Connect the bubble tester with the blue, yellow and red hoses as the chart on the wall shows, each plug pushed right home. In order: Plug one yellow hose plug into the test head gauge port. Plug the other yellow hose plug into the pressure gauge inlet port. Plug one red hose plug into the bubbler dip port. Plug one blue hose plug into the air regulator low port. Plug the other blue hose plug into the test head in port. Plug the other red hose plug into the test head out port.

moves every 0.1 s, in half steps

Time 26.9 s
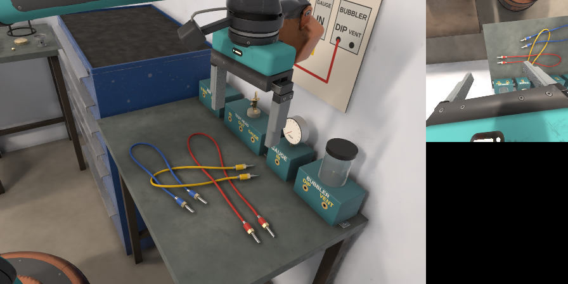C536 R513568354500600500438500579110

R496498501500500500460
R498506516503502495460
R500518542507504489460
R503536576512508482460
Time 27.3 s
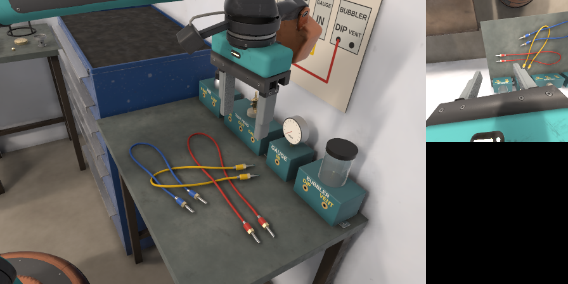C536 R514570357503600502439500580058

R504556602517510475464
R506572614520514471500
R506584618522514467500
R506592614524516466500
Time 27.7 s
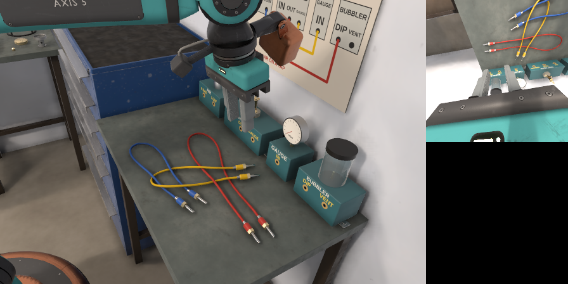C536 R515583376519597512446501584033

R507598608521514465500
R506602600521516465500
R506606598519514465500
R505608596519514463500
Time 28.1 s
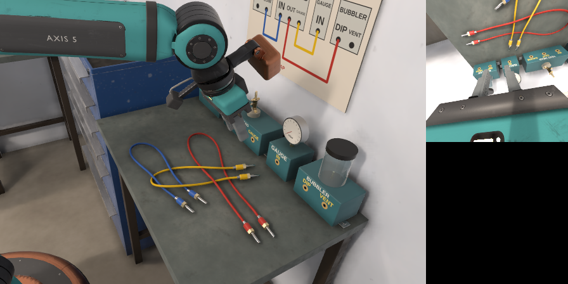C536 R516600393539590520453500588033

R507608594519514463500
R507608592519516463500
R507606592517516463500
R505608590516516468500
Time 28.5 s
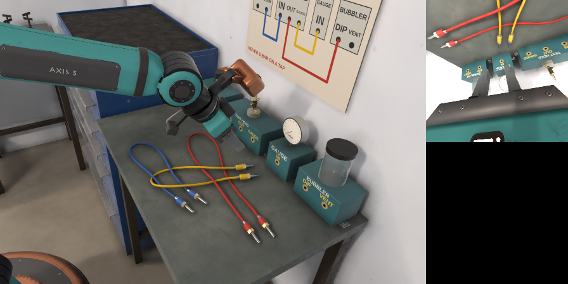C536 R518618408558578524462500592033

R505610590510514472500
R501598581507512481500
R499580567505510489500
R498552545
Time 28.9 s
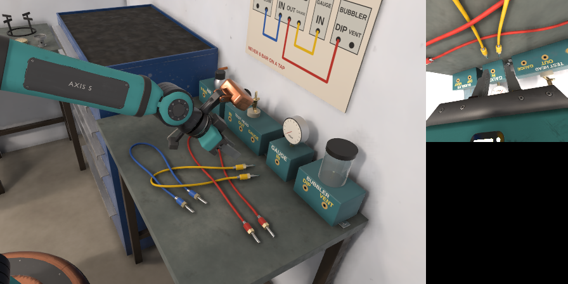C536 R519634421567571522469500595033

hold
R497508508
hold
hold
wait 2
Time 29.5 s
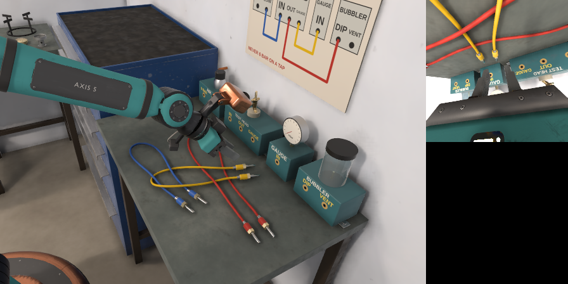C536 R518637423568570522469500595033

hold
hold
hold
R498496498
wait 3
R508514503500504500500
R519532507500508500500
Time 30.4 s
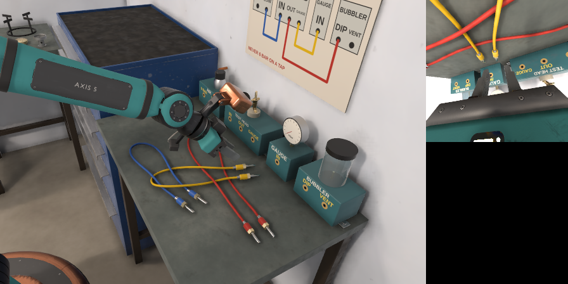C536 R519637423568570521470500595033

R526550511500510500500
R526554511500510500500
R517546506
R511538505
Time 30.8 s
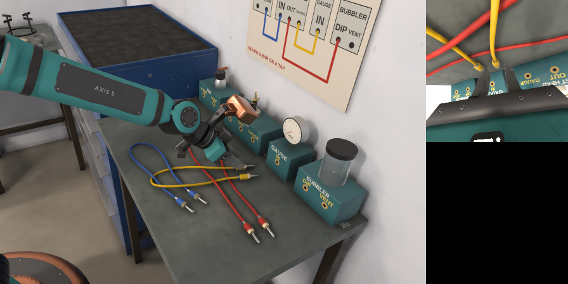C536 R523646425569571518475500597033

R506526501
R504518501
R502510500
hold
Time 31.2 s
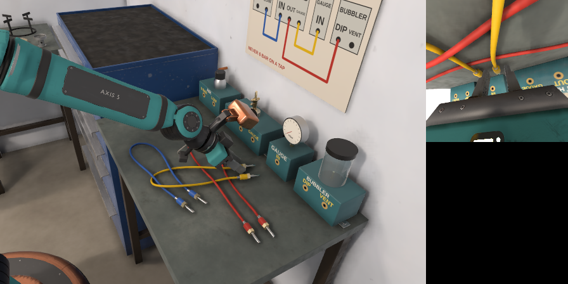C536 R524650425569570518475500597033

hold
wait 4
R498496498500500500468
hold
hold
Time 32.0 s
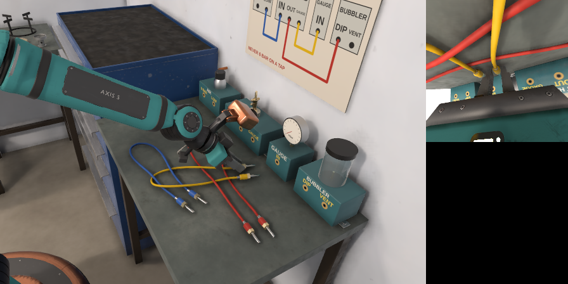C536 R524650425569571518475500597014

R498498500
R498488502498498500500
R497468506498496500500
R494450513498488500500
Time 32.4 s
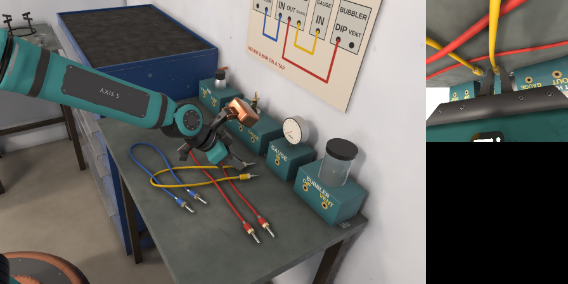C536 R524647426568571518474501597014

R489440524500480500500
R481450541500470500500
R472470560500462500500
R477490570500464500500
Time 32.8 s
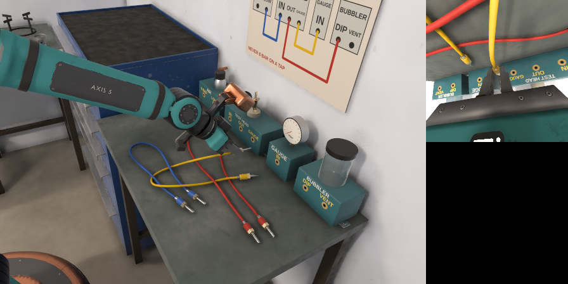C536 R521640433564571529458501591014

R498504569502474500500
R513510553502486502500
hold
R506502511500498500500
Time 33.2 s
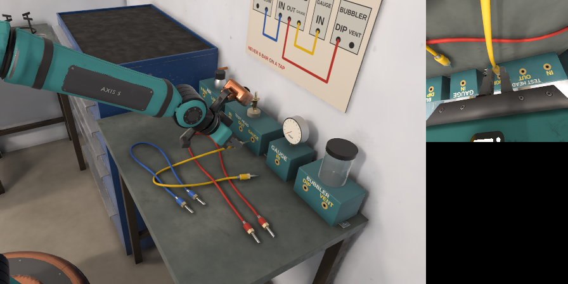C536 R522642441561572535450500587014

hold
hold
hold
hold
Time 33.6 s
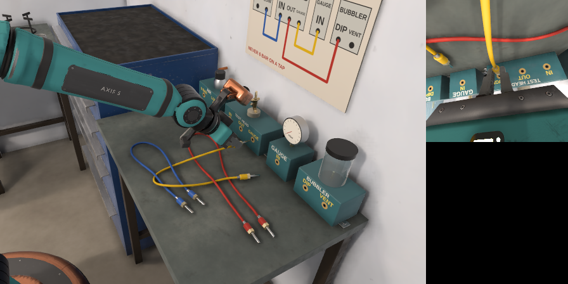C536 R522642441561571535450501587014

hold
hold
R502498500
R504498501
R508498503500500502500
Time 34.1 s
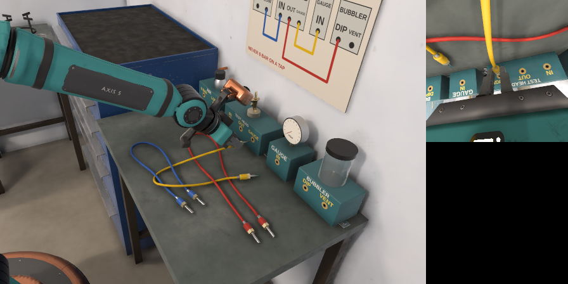C536 R523642441561571535450501587014

R510498503
R513498504
R513498504
R511498507
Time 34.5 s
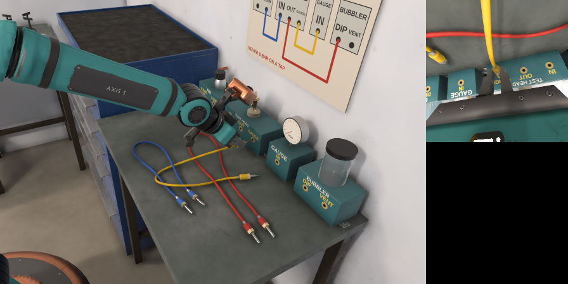C536 R525642442560572535450500587014

R513496506
R513498506
R513496506
R511496507
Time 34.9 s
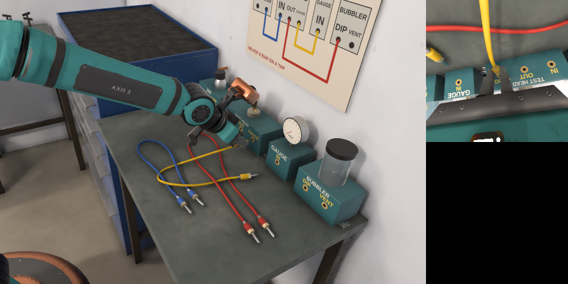C536 R527642443560572535450500587014

R513496506
R515498508
R515498508
R515498508
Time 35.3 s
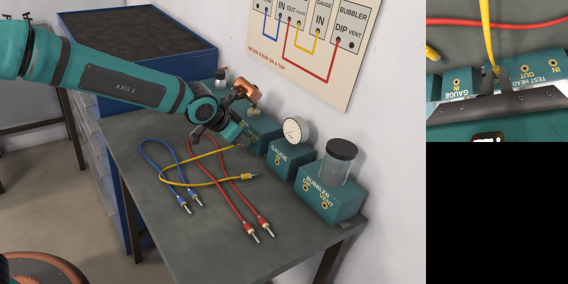C536 R528642444560573534450500587014

R519498509
R521498509
R524498511
R521498509
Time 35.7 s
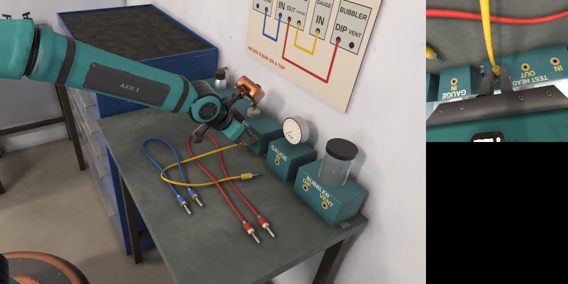C536 R530642445559573534450500586014

R517498508
R515498506
hold
hold
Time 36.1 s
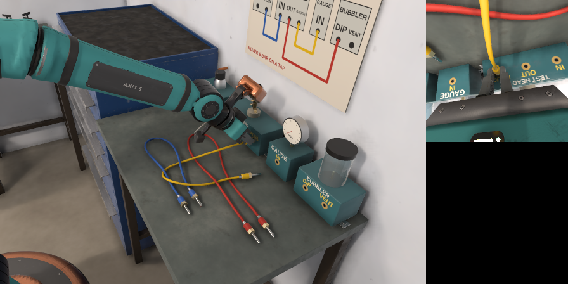C536 R531642446559573534450500587014

R504498499
R497498496
R495498495
hold
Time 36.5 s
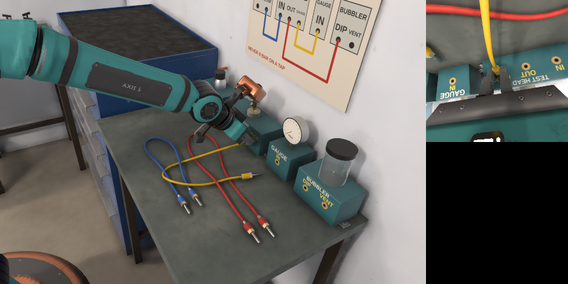C536 R531642446560572535450500587014

hold
R497498496
hold
hold
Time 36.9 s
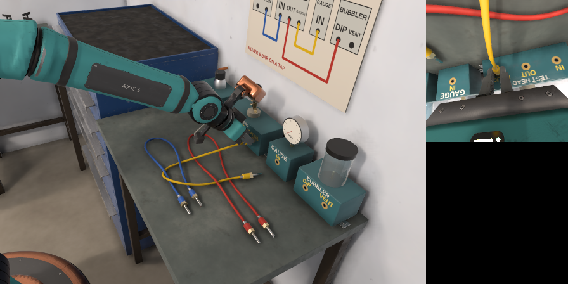C536 R531642446560572535450500587014

hold
R498496498500500500500
hold
hold
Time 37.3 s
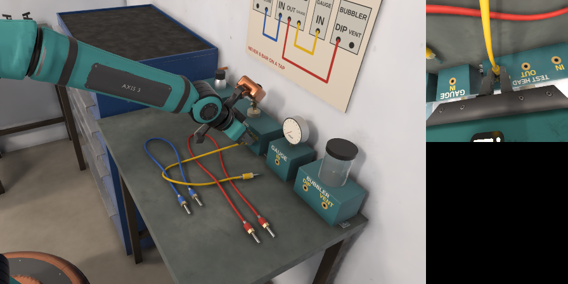C536 R531642446560572535450500586014

hold
R498498498
hold
hold
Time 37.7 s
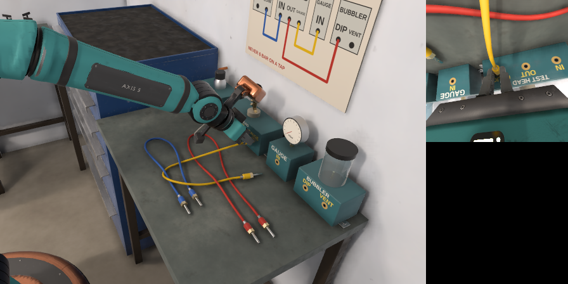C536 R531642446560572535450500586014

hold
R498498500500500500519
hold
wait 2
R495492497
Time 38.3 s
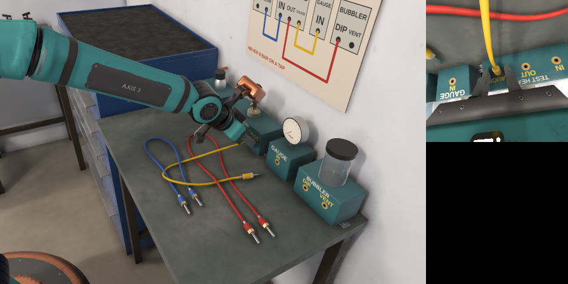C536 R531642446560572535450500587033

R486474490
R475454477502502498500
R466432456502508498500
R465428434501514496500
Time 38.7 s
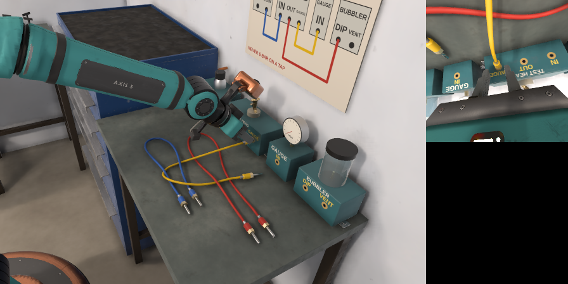C536 R528636443561571535451500587033

R471448409502518498500
R479480394502520498500
R485518389502520498500
R487540393499520496500
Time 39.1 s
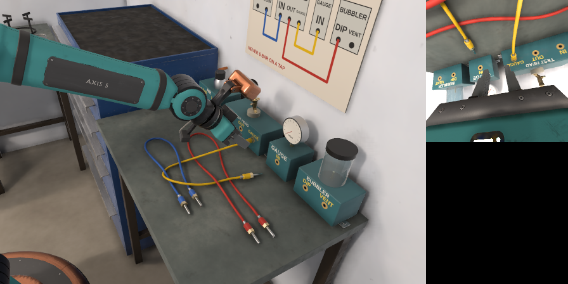C536 R524631427565570529460499592033

R490548413500518498500
R493540434500514498500
R494524460
hold
